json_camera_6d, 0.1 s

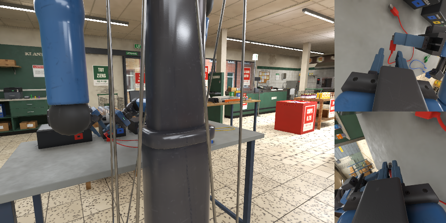R -317 106 937, -68 66 -33, 52 74 42, 12. L -323 96 879, 30 68 67, 71 -63 32, 32. Base. Camera 320, -1 -99 -15
{"right": {"position": [-0.317, 0.106, 0.937], "rotation": [-0.523, -0.117, 0.844, 0.516, 0.745, 0.423], "gripper": 0.012}, "left": {"position": [-0.323, 0.096, 0.879], "rotation": [-0.632, -0.378, 0.676, 0.712, -0.627, 0.315], "gripper": 0.032}, "base": [0.000, 0.000, 0.000]}

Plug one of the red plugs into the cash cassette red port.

{"right": {"position": [-0.317, 0.106, 0.936], "rotation": [-0.492, -0.120, 0.862, 0.515, 0.759, 0.400], "gripper": 0.000}, "left": {"position": [-0.318, 0.095, 0.881], "rotation": [-0.634, -0.379, 0.674, 0.709, -0.633, 0.312], "gripper": 0.032}, "base": [0.000, 0.000, 0.000]}
